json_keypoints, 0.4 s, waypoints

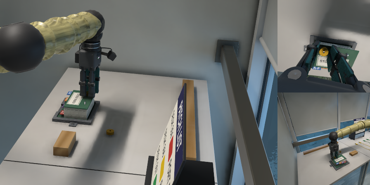R 580 -68 74, 0 -1 -100, -23 -97 1, 31. Base. Camera 699 -1526 698, 3 92 -39, 100 -1 6
{"arm": {"points": [580.0, -66.5, 194.4, 585.5, -42.9, 74.1, 573.8, -92.9, 74.7]}, "base": [0.0, 0.0, 0.000]}

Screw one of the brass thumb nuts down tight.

{"arm": {"points": [580.2, -65.6, 194.0, 567.1, -44.8, 73.7, 592.4, -89.6, 74.2]}, "base": [-0.1, 0.0, 0.000]}
